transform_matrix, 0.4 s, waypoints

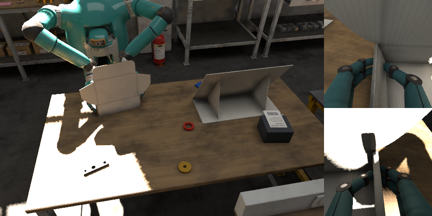R 554 -114 32, 75 -7 -66, -2 -100 8, 5, tips 0 -16 144, 12 6 147, -12 6 147. L 541 105 44, 76 4 -65, 3 -100 -3, 17, tips 0 19 144, 12 -14 145, -12 -14 144. Base. Camera 1597 -117 902, -71 24 -66, 33 94 0
right matrix: 0.663 -0.021 0.748 0.554 0.049 -0.996 -0.071 -0.114 0.747 0.084 -0.660 0.032; gripper: 0.005; thumb: 0.000 -0.016 0.144; index: 0.012 0.006 0.147; middle: -0.012 0.006 0.147
left matrix: 0.654 0.031 0.756 0.541 -0.001 -0.999 0.042 0.105 0.756 -0.028 -0.654 0.044; gripper: 0.017; thumb: 0.000 0.019 0.144; index: 0.012 -0.014 0.145; middle: -0.012 -0.014 0.144
base: 0.000 0.000 0.000

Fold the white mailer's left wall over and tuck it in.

right matrix: 0.616 -0.030 0.787 0.557 0.058 -0.995 -0.084 -0.117 0.785 0.098 -0.611 0.015; gripper: 0.000; thumb: 0.000 -0.013 0.143; index: 0.012 0.000 0.144; middle: -0.012 0.000 0.145
left matrix: 0.659 0.037 0.751 0.546 0.000 -0.999 0.049 0.108 0.752 -0.032 -0.658 0.039; gripper: 0.000; thumb: 0.000 -0.001 0.135; index: 0.012 0.001 0.140; middle: -0.012 -0.002 0.140
